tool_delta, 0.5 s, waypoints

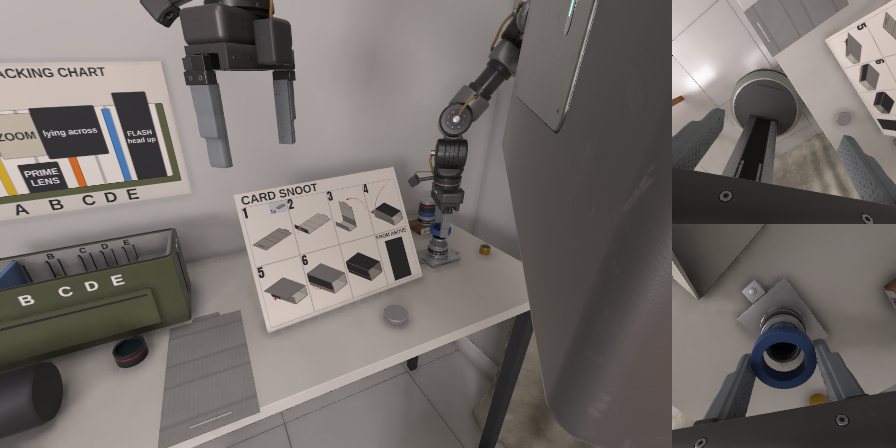R 284 394 783, 0 100 0, 5 0 100, 56. L -89 67 355, 0 100 0, 40 0 92, 110. Base. Camera 492, -1 43 90, 100 3 0

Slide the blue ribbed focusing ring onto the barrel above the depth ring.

R499500509500500500490 L500500500500500500500 B500500500
